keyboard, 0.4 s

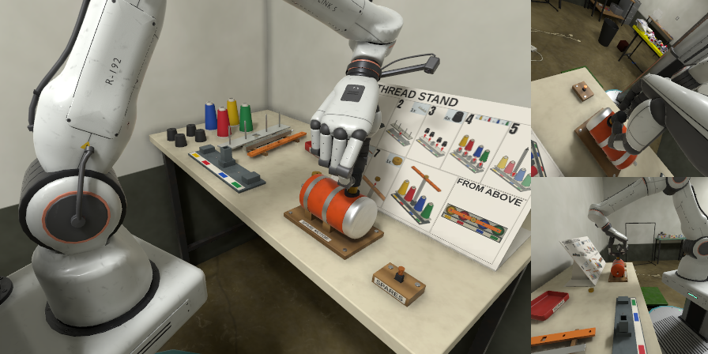R 165 294 548, 2 100 0, -52 1 -85, 18, tips 24 39 154, 24 95 156, 9 62 105, -14 57 93, -30 56 85. Base. Camera 431, -1 46 89, 100 1 0

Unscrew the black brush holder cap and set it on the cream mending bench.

> d2 w2 e46 x1
